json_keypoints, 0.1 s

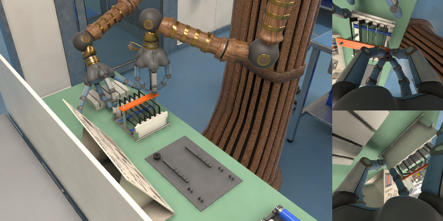R 585 -114 66, -11 64 -76, -14 74 65, 21, tips 0 -20 179, 146 0 157, 0 21 179, -146 0 157. L 429 -38 146, 0 1 -100, -37 -93 0, 24, tips 0 22 178, 21 0 179, 0 -21 178, -22 0 179. Base. Camera 945 1001 928, -38 -69 -62, -87 49 0
{"right": {"points": [598.0, -191.0, 156.5, 587.7, -129.0, 52.3, 582.1, -98.4, 79.1], "thumb": [0.0, -19.8, 179.0], "index": [146.2, -0.1, 157.5], "middle": [0.3, 20.8, 179.4], "ring": [-145.7, 0.0, 157.3]}, "left": {"points": [429.3, -38.6, 266.4, 420.9, -58.3, 146.4, 437.0, -17.6, 146.5], "thumb": [0.0, 22.1, 178.2], "index": [21.4, 0.1, 178.6], "middle": [0.1, -21.2, 178.4], "ring": [-21.9, 0.4, 178.6]}, "base": [0.0, 0.0, 0.000]}

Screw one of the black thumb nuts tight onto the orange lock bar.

{"right": {"points": [597.5, -189.8, 153.1, 586.5, -123.4, 52.9, 583.0, -103.5, 69.9], "thumb": [0.0, -19.6, 178.9], "index": [145.6, -0.1, 157.9], "middle": [-2.7, 13.2, 176.0], "ring": [-145.8, 0.0, 157.2]}, "left": {"points": [429.5, -38.9, 266.1, 423.8, -51.9, 146.0, 434.6, -24.9, 146.1], "thumb": [0.0, 17.1, 175.9], "index": [12.9, -0.1, 174.6], "middle": [0.2, -14.1, 175.2], "ring": [-14.3, 0.5, 174.9]}}
